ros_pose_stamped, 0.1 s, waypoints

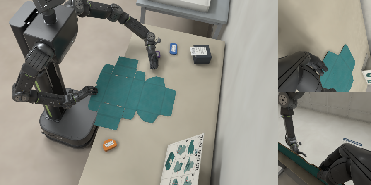R 281 -33 805, 71 60 -36, 28 24 93, 0, tips 14 34 104, 17 45 106, 5 45 105, -11 43 103, -23 41 92. L 588 247 874, 16 -98 8, -52 -1 86, 39, tips 13 -13 104, 18 -65 105, 3 -65 105, -10 -66 102, -23 -68 92. Base. Camera 794 -928 2373, -13 52 -84, 95 32 6
right_pose: {position: {x: 0.2813, y: -0.0325, z: 0.8048}, orientation: {x: 0.345, y: 0.750, z: 0.512, w: 0.236}}
right_gripper: {position: 0.0000}
right_thumb: {thumb_x: 0.0136, thumb_y: 0.0340, thumb_z: 0.1039}
right_index: {index_x: 0.0174, index_y: 0.0445, index_z: 0.1060}
right_middle: {middle_x: 0.0049, middle_y: 0.0452, middle_z: 0.1048}
right_ring: {ring_x: -0.0107, ring_y: 0.0434, ring_z: 0.1030}
right_little: {little_x: -0.0228, little_y: 0.0411, little_z: 0.0921}
left_pose: {position: {x: 0.5877, y: 0.2467, z: 0.8741}, orientation: {x: 0.665, y: -0.126, z: 0.253, w: 0.691}}
left_gripper: {position: 0.0391}
left_thumb: {thumb_x: 0.0128, thumb_y: -0.0135, thumb_z: 0.1044}
left_index: {index_x: 0.0176, index_y: -0.0654, index_z: 0.1054}
left_middle: {middle_x: 0.0034, middle_y: -0.0649, middle_z: 0.1051}
left_ring: {ring_x: -0.0104, ring_y: -0.0662, ring_z: 0.1023}
left_little: {little_x: -0.0230, little_y: -0.0677, little_z: 0.0918}
base: {forward: 0.0000, left: 0.0000, turn_left: 0.000}

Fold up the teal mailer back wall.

right_pose: {position: {x: 0.2782, y: -0.0331, z: 0.7821}, orientation: {x: 0.334, y: 0.726, z: 0.545, w: 0.252}}
right_thumb: {thumb_x: 0.0181, thumb_y: 0.0689, thumb_z: 0.0829}
right_index: {index_x: 0.0159, index_y: 0.0221, index_z: 0.0940}
right_middle: {middle_x: 0.0044, middle_y: 0.0359, middle_z: 0.0996}
right_ring: {ring_x: -0.0091, ring_y: 0.0351, ring_z: 0.0991}
right_little: {little_x: -0.0226, little_y: 0.0411, little_z: 0.0921}
left_pose: {position: {x: 0.5876, y: 0.2465, z: 0.8741}, orientation: {x: 0.667, y: -0.128, z: 0.252, w: 0.690}}
left_gripper: {position: 0.0395}
left_thumb: {thumb_x: 0.0129, thumb_y: -0.0134, thumb_z: 0.1045}
left_index: {index_x: 0.0176, index_y: -0.0652, index_z: 0.1054}
left_middle: {middle_x: 0.0034, middle_y: -0.0647, middle_z: 0.1051}
left_ring: {ring_x: -0.0105, ring_y: -0.0670, ring_z: 0.1022}
left_little: {little_x: -0.0229, little_y: -0.0681, little_z: 0.0918}
base: {forward: -0.0001, left: -0.0009, turn_left: -0.001}
